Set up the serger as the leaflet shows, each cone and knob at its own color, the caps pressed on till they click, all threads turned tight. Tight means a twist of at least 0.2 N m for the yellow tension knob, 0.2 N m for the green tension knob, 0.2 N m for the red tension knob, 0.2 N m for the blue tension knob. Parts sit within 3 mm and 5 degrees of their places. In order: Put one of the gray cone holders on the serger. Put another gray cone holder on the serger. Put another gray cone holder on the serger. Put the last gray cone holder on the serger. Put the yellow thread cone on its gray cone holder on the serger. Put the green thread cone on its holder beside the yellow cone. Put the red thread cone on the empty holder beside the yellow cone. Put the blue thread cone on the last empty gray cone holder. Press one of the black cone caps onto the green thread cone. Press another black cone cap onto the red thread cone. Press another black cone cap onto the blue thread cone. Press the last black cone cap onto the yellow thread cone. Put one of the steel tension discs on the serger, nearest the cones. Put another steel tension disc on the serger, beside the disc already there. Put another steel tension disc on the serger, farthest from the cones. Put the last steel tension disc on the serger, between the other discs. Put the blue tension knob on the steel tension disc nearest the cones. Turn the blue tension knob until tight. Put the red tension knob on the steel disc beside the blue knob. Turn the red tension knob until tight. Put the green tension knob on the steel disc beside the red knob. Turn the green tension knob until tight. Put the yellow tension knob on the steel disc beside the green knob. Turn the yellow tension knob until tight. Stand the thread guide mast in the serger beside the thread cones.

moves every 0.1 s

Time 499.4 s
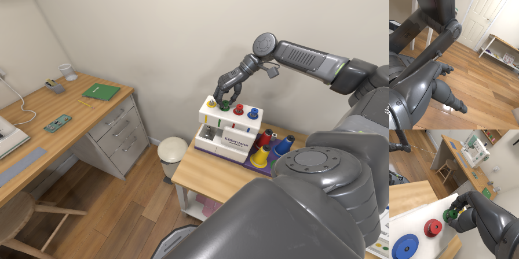C549 R531600370501600500400501494017t515531623i524564625m504563625r491540563l479539556e605549318 L443721164511547412401502489096t515512623i521394624m504394625r487393622l472396602e433632187 E463549

R498499500501553500500m501479489l500500498
R498498500501549501500t505537482r499500497l500500498e510468476
R498499500501543501500t504534484i496482493m503483492r499500497l500500498
R497499500500539500500t503529488i495483494m506489495l500501498
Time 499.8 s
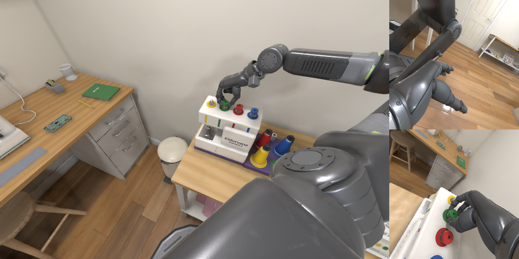C549 R531600370500600500417500556015t515532623i526563625m500559624r490540559l479539553e609537309 L443721165511547412401503489096t515512623i521394624m504394625r487393622l472396602e433632187 E463549

R497499499500538500500t502522492i496487496m505492497r500501497l500501498e499492498
R497499499500538500500t502519493i496489496m503491496e501509503
R497499499500542500500t503519494m501491496l500501499
R497500499500548500500t504518494r500502499
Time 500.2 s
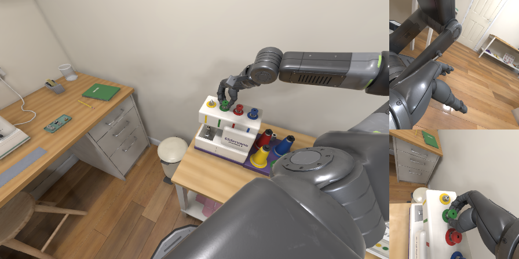C549 R531600370500600500456500590018t513531624i525564625m506562625r490541557l478541551e609539309 L443721164511547412401502489096t515512623i521394624m504394625r487393622l472396602e432632187 E463549

R497499499500552500500t504519494i497487496l500501499
R497499500500554500500t505524491i497485495m500488495
R497499500500545500500t506529488i497482494m500486494r500501500
R497499500500527499500t506531487i496482493m500486494
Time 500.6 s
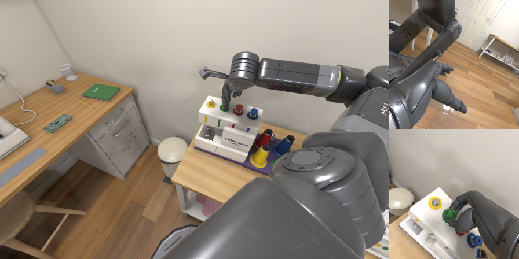C549 R531600370499600501521500598017t513530624i525563625m505562625r490542556l478542551e601554322 L443721165511547412401503489096t515512623i521394624m504394625r487393622l472396602e432632188 E463549

hold
Rt506530487
R498499500499500500500t506529488i497483493m501487494
Rt506527489i498483494m501488495
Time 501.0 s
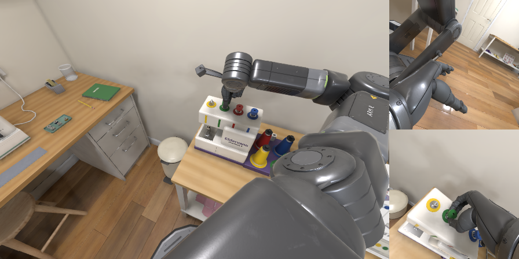C549 R531600370500600501530499595017t514531624i523564625m505562625r490543556l478542551e599558324 L443721164511547412401503489096t515512623i521394624m504394625r487393622l472396602e433632188 E463549

hold
Rt504521492i498487495m500491496
R497499500499499499500t501508498i498495499m500496499
R497499500499498500500t499500500i499501500m500501500
